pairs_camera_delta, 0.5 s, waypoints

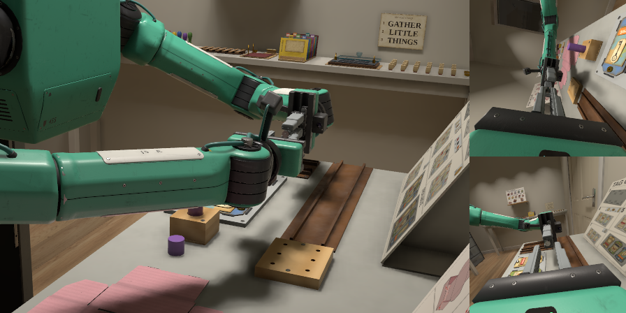R 78 -28 990, 33 -25 91, 94 14 -30, 30. L 93 -42 1021, -34 25 -91, -5 96 28, 10. Base. Camera 393, 5 -96 -29

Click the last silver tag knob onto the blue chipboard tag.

R: position x=-8 y=+2 z=-26 rotation rx=-12.0 ry=-1.8 rz=+3.8 | L: position x=+0 y=+0 z=+0 grip=-10 | base forward=+0 left=+0 turn_left=+0.0
